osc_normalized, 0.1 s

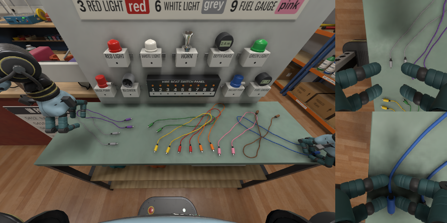R 321 -641 -8, 0 -1 -100, 98 18 0, 5, tips 19 -10 109, 19 11 109, -19 12 109, -19 -13 109. L 369 327 172, 0 -1 -100, 100 1 0, 25, tips 19 20 109, 19 -21 109, -19 -21 109, -19 21 109. Base. Head 0 48. Camera 130 1 503, 67 0 -74, 0 -100 0

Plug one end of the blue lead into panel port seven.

[0.000, 0.000, 0.000, 0.000, 0.000, 0.000, 1.00, 0.000, 0.011, 0.001, 0.000, -0.010, 0.001, 0.000, 0.000, 0.000, 0.000, 0.000, 0.000, 0.000, 0.000, 0.000, 0.000, 0.000, 0.000, 0.56, 0.000, 0.000, 0.000, 0.000, 0.000, 0.000, 0.000, 0.000, 0.000, 0.000, 0.000, 0.000, 0.000, 0.000, 0.000, 0.000, 0.000]
